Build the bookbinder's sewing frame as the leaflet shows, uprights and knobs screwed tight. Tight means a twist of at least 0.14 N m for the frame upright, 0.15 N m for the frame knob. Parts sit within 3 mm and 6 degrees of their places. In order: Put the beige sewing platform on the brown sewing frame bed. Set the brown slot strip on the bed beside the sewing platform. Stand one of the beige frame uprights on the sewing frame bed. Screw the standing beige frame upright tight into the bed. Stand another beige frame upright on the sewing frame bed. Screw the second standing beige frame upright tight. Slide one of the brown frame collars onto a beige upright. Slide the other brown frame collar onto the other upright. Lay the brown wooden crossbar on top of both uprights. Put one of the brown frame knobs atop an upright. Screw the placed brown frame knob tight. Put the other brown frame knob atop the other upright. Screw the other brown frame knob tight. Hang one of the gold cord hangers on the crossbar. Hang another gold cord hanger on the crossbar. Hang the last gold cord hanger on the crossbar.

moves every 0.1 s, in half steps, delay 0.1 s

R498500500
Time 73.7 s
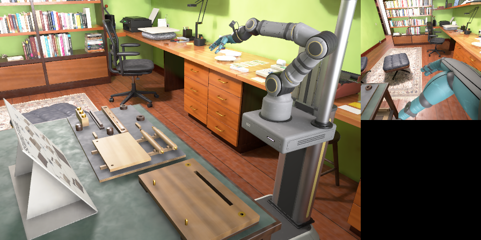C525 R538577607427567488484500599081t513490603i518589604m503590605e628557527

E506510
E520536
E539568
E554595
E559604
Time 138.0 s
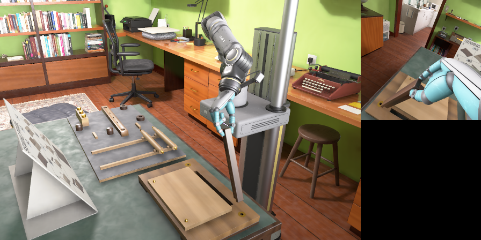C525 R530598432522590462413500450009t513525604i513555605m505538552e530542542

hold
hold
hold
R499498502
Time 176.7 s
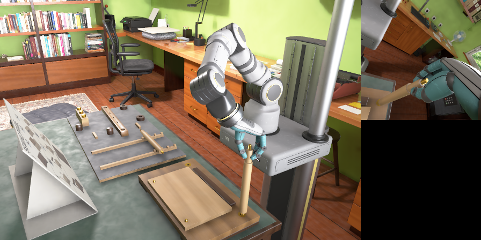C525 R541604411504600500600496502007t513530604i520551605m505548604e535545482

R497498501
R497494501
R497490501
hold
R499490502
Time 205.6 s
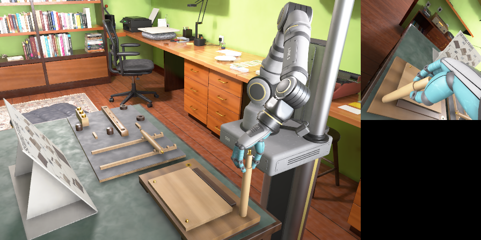C525 R541613411500600500400500499014t511524604i520552605m505550605e588532482

R500504496500656500500t506517495
R501504498502642501500
R499504497503600499500
Rt505515496m501497499
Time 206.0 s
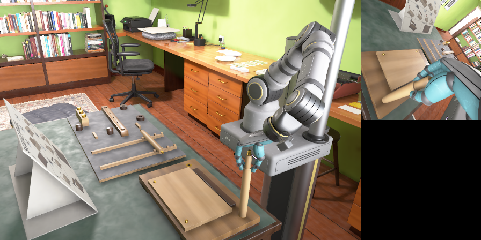C525 R542613411500600500423500564014t512524604i519552606m504550605e594543468

hold
R496504498500508500500t505513496
Ri499493498
Rt505512497m500497499
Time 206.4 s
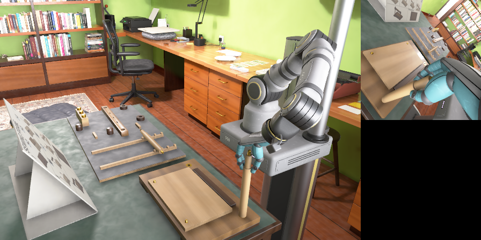C525 R542613411500600501434500575014t512525604i520553606m505550605e593548462

hold
Rt503508498i500495499m500498499
R496504498498498499500t501502500i500499500m500499500
R496504498498484499500t500499500i500501500m500501500
R496504500498444499500t500499500i499501500m500501500
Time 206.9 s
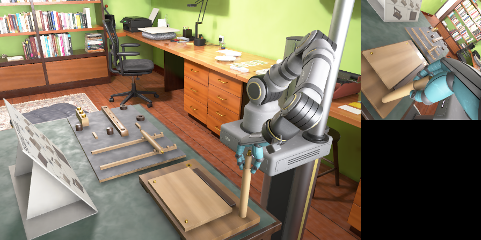C525 R542613411500600500434500575016t512524604i520554606m505551605e594547462

R497502501500402500500t500498500i499502500m500502500e509442574
R499500502500370500500t500498500i500503500m500502500
R501498503500354500500t500495500i500505500m500507500
R501500503500350500500e442418623
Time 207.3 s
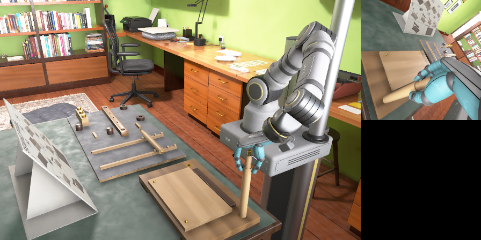C525 R541613411500600500407500536021t512521605i519556606m505554606e594538475

R501502503500348500500t500498500m500504500
R501504503500348500500t501501500
R503504503500350500500
R503502503500360500500
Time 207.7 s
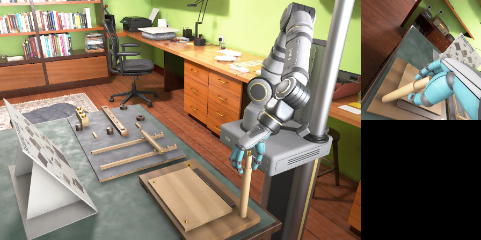C525 R541613411500600500406500467028t512519605i519560606m505559606e585529489

R501498503498368499500
R497496501498370499500
R496496500498364499500e309544568
R493502501498358499500
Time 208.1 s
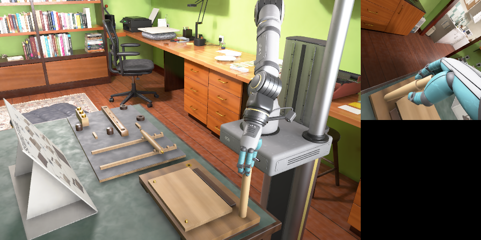C525 R542612411500600501460500408027t513520605i519560606m505559606e559528505

R493506501500356500500e258634546
R494508499500354500500
R496506500500352500500
R496504500501350498500
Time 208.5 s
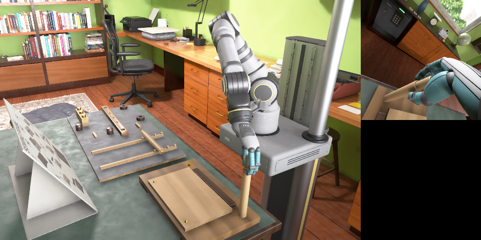C525 R541613411499600501535501406027t513520605i519560606m505559606e524549510

R497504501499348497500
R498502499501348498500
R500502500501348498500
R500500500500348500500
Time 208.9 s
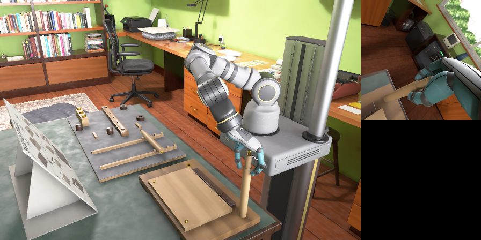C525 R541613411499600500591501460027t513520605i519560606m505559606e514568494

R500498500500348500500
R500496500500348500500
R500496500502348501500t500501500i501497500m500499500e572494379
R502494501502374501500t500505500i501493500m500494500e570474408
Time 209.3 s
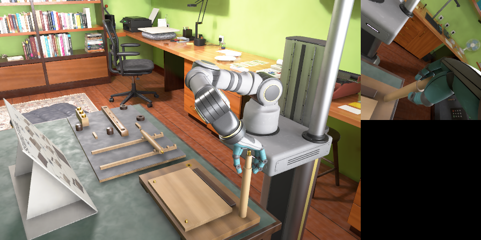C525 R541614411500600499592500538027t513520605i519560606m505559606e520573474

R502492501502416501500i500493500
R499490502500456500500t500505500i500494499m500494500e532474470
Rt500501499m500499499
R499496502499494502500t500507498i499496498m500498498
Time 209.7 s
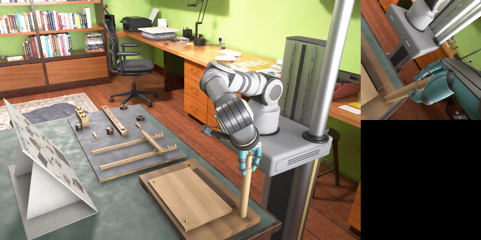C525 R541614411501600500565499576018t513523605i520553606m505554606e527569467

Rt501512496i499494498m500495497
Rt501514496i499493498m500494498
Rm500494498
hold
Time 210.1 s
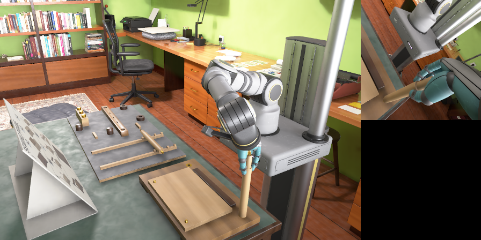C525 R541614411500600500564500577016t514524604i520552605m505553605e527569467

Rt500506498i499497499m500497499
Rt500499500i500501500m500501500
hold
Rt500499500i500502500m500502500
Rt500498500i500502500m500503500
Rt500497500i500504500m500504500
Rt500494500i500507500m500506500
Rt499496500
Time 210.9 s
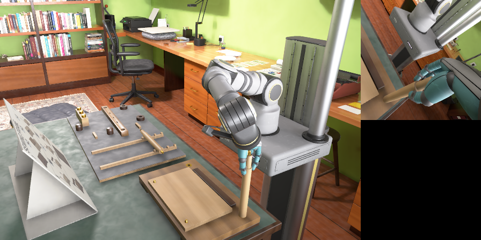C525 R542613411500600500564500577023t514521604i521556605m505557605e527569467

hold
hold
Rm500501500
R497498501500498500500
R497498501500486500500e512490492
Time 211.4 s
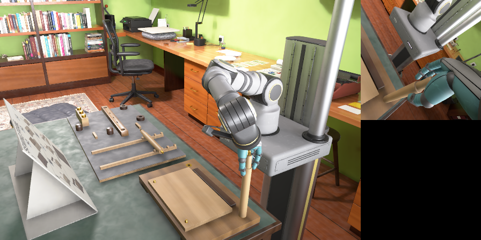C525 R541613411500600500564500577031t513517604i521561605m505561605e527569467

R498500499500468500500e531472485
R500500500500452500500e546456479
R500498500500444500500e556450476
R500498500500442500500e557454479
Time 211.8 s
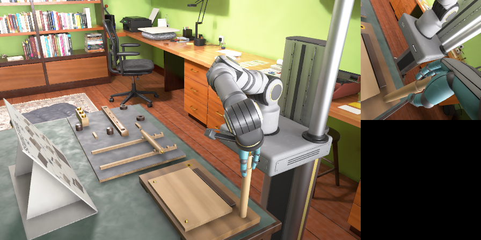C525 R542614411500600500548500588032t513517604i521561605m505562605e533564464

R500496500500440500500i499499500e553460484
R500498500500450500500t500506500i499494500m500494500
R499498502500466500500t500511500i500489500m500489500
R499498502500482500500t500507500i500494500m500493500
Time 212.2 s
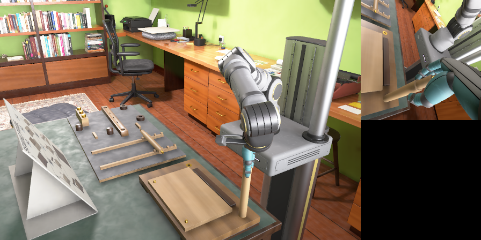C525 R542614410500600500524500597026t513520604i520558605m505559605e539559462

R497498501500490500500t501507499i500496499m500498499
Rt502515495i498493497m500496497
Rt503525489i498487495m499490495
R499498502500528500500
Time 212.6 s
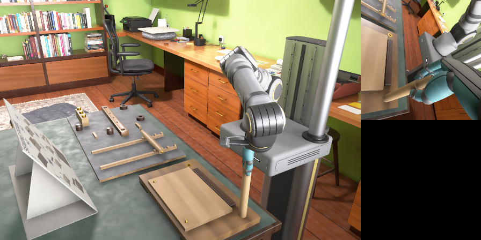C525 R542614410500600500518500598015t513527604i520555605m505554604e540559462

R499498502500572500500t503524489i498484494m499488495
R497498503500614500500t502516494i498487496m500492497
R497498503500638500500i498488496
R497498503500648500500t502519493i497487496m501492497
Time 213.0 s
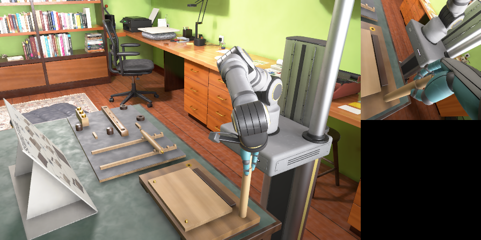C525 R542614410500600500551500586014t512527604i521554605m504553604e538559463

R498498504500652500500t503522491i497486496m500491497
R498498504499654497500t504525489i497485495m500489496
R498498504499656497500
R499498502499656497500e531412605
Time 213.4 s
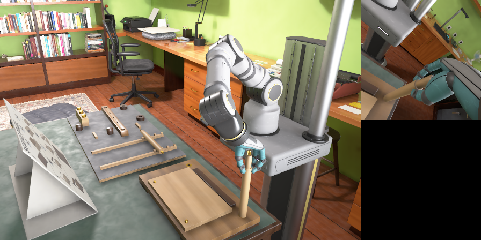C525 R541614410499600500599501514013t511527604i521553605m505552604e532550478

R501498503499656497500
R501498503501654498500
R501498503500654500500
R501498503500654500500
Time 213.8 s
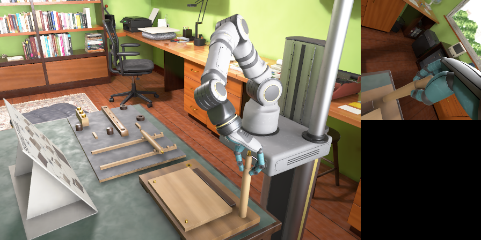C525 R541614410500600500578500437013t511526604i521552605m505552604e542536492

R501500503500654500500t506526488m499491495
R500500504498642499500
R498498504498622499500
R499498502499602502500
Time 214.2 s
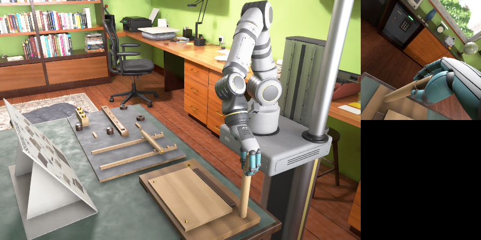C525 R542614411501600500513500401013t511527604i521552605m504552604e563528498

R499498502499590502500
R500498500499580502500
R502498501498574499500
R503498499498572499500t506519492i497488495m501493497
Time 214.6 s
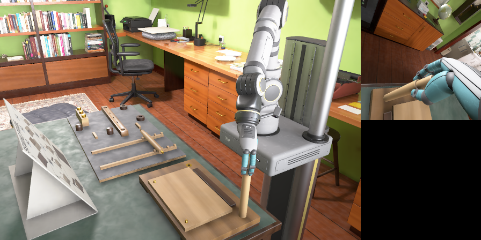C525 R542614411500600501468501405013t511527603i521553605m504552604e572527499

R503498499498574499500t506521492i497487495m501492497
R503498499500576500500t507524490i496485494m501490496
R501498498499582502500t507525489
R501498498497584501500m500489495
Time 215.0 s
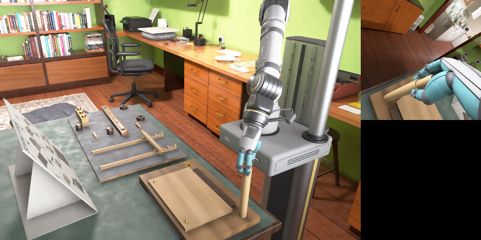C525 R542614411501600501438502422014t512527603i520553605m505553604e572527499

R501498498497566503500i497484494
hold
R499496497499518502500
hold
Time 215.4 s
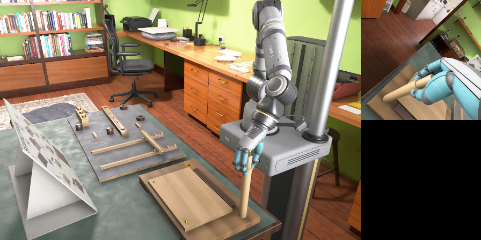C525 R542614411500600500416500446014t512527604i520554605m505553604e566528496

hold
hold
R501498498500524500500
R501498498500548500500
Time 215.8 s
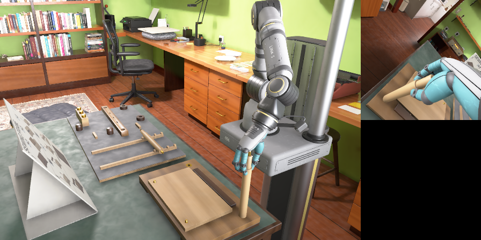C525 R542614411500600500414500449014t512527604i520554605m505553604e565528495

R501498498501570498500
R501498498501578498500
R499498497500582500500
R500498500500578500500
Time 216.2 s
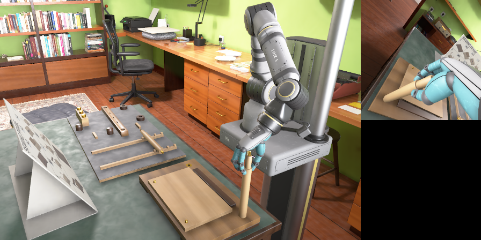C525 R542614411500600500401500484014t510527603i520553605m506554604e558531487

R500498500500560500500
R499498502t511525489
hold
Rt514525489m499488495
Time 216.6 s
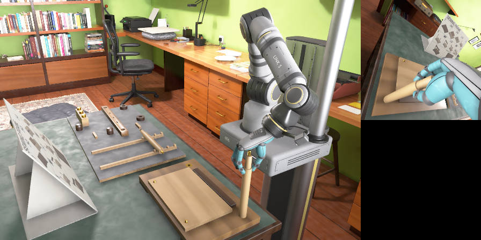C525 R542614411500600499400500509013t507528603i520553605m506554604e555534482

hold
hold
R500498500501506498500
R500498500500512500500t514526488
R500498500500512500500
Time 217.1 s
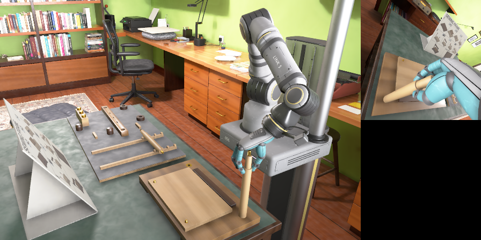C525 R542614411500600500401500511013t508527603i520553605m506553604e555535481

hold
Rt515526488
hold
hold
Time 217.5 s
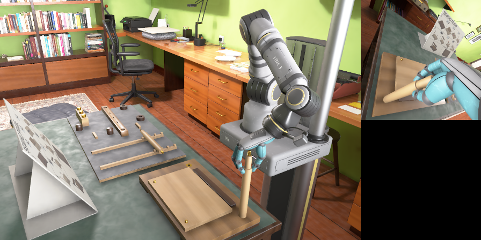C525 R542614411500600500401500514014t510527603i520553605m506554605e555535480

R499498502501516498500
R499498502501526498500
R499498502500528500500
R499498502500518500500t513526488
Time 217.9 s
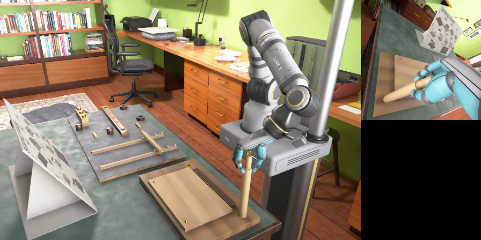C525 R542614411500600500403500523014t511527604i520553605m506554605e554536478

hold
hold
hold
R499498502500516500500
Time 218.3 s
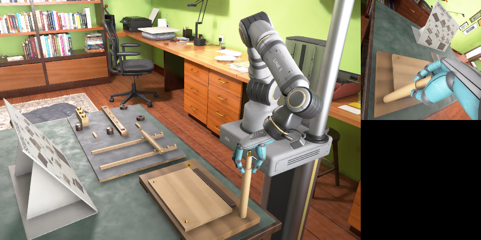C525 R542614411500600500404500526014t512527604i520553605m506554605e554537478

R499498502500526500500e487516479
R499498502500526500500
R499498502500518500500
hold
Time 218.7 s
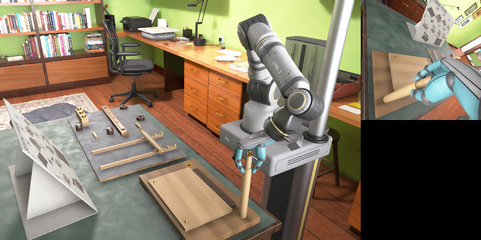C525 R542614410500600500407500537013t518528604i520552605m506554605e552538475

Rt505524489m499487494
Rt492514493i499490496m499488495
Rt492509496
Rt494508497i499491497m499491496
Rt494500500i500497499m499497498
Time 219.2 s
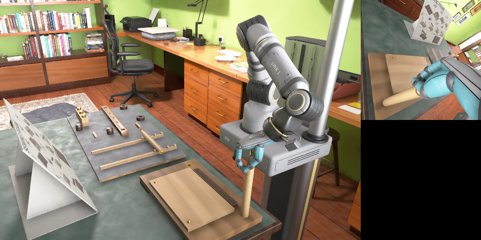C525 R541614411500600500408500539000t524543598i518546603m505548603e552539475

R504496502t492484505i501510501m500508501
Rt490472506i502518502m500516502
R506494502t489470506i502517502m500516502
R507496505t488473503m500510501
R505494504i500504500
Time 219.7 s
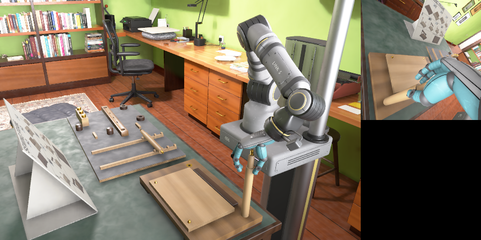C525 R542613411500600500408500539032t515518604i520562605m505563605e552539475

R503494503t498497500
R503492503t501504500
R503478503t502505500
R501460503
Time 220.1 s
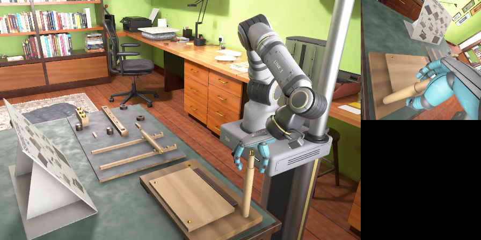C525 R543612411500600500408500538040t512512604i520565605m505565605e553538476

R501438503
R499424502
R499424502
R499434502
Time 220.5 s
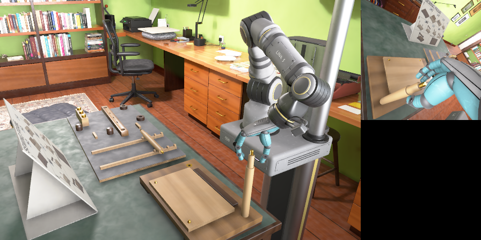C525 R543604411500600500408500538039t512513604i520565605m505565605e555536478

R499456502
hold
hold
hold
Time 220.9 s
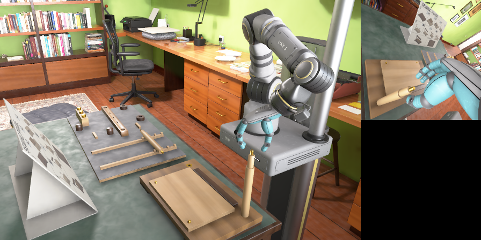C525 R543597411500600500408500538039t512513604i520565605m505565605e557534480

hold
hold
hold
R497500501
R496502500
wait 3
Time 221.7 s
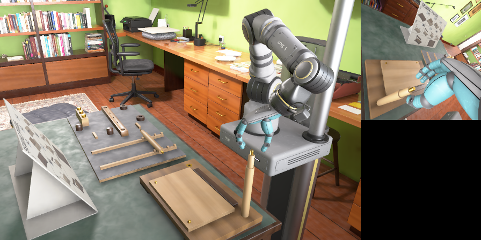C525 R543597411500600500408500538039t512513604i520565605m505565605e557535480

hold
R498480504
R498464504
R499462502
R499474502
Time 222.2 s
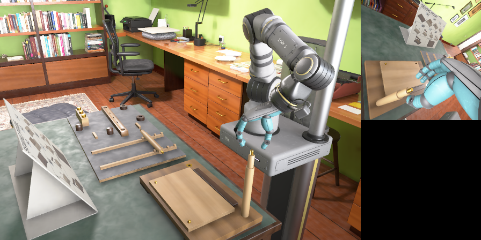C525 R543593411500600500408500538039t512513604i520565605m505565605e557534480

hold
hold
hold
hold
B500497500
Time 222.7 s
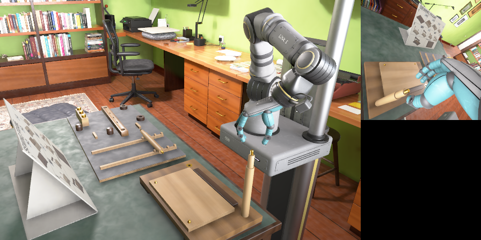C525 R543592411500600500408500538039t512513604i520565605m505565605e558534481

B500487500
B500473500
B500459501
B500448501
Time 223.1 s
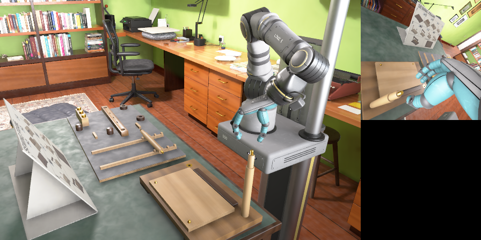C525 R540592417500600500408500538039t512513604i520565605m505565605e555534485

B500440501
B499435501
B499434501
B500437501
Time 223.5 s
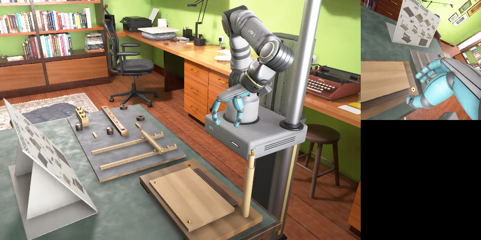C525 R527592441500600500408500538039t512513604i520565605m505565605e541534511

B500443501
B500453501
B500465500
R501500498 B500479500
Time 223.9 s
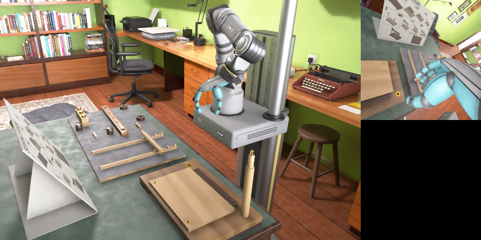C525 R517592459500600500407500538039t512513604i520565605m505565605e532534528

hold
hold
hold
hold
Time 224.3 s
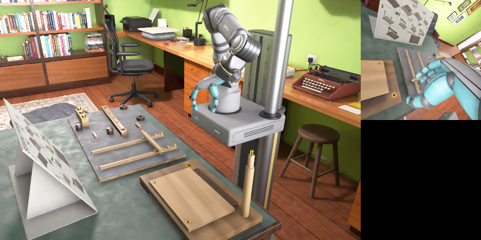C525 R517592460500600500407500538039t512513604i520565605m505565605e531534530

hold
R479502513503482497500m500499500
R456506525510464493500t501508499i500496499m500496499
R426512544517438490500t500502500i500498500m500498500
